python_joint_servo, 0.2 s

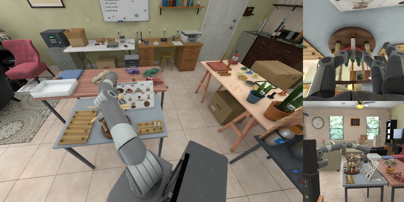R joints 22 75 -43 43 0 127 55, 589 -338 118, -28 39 -87, -86 -50 6, 7, tips 0 -16 175, 30 94 176, 0 14 178, -30 95 176. Torso joints 751. Base. Head -61 44. Camera -20 85 864, 35 -62 -70, -87 -49 0
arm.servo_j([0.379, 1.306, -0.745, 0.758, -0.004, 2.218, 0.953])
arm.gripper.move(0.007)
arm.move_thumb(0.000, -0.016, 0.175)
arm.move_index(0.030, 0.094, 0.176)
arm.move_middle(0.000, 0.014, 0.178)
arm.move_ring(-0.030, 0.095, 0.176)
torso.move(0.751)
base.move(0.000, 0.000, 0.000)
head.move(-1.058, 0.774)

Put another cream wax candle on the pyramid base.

arm.servo_j([0.375, 1.306, -0.745, 0.771, 0.006, 2.203, 0.956])
arm.gripper.move(0.000)
arm.move_thumb(0.000, 0.007, 0.163)
arm.move_index(0.030, 0.095, 0.176)
arm.move_middle(0.000, -0.022, 0.157)
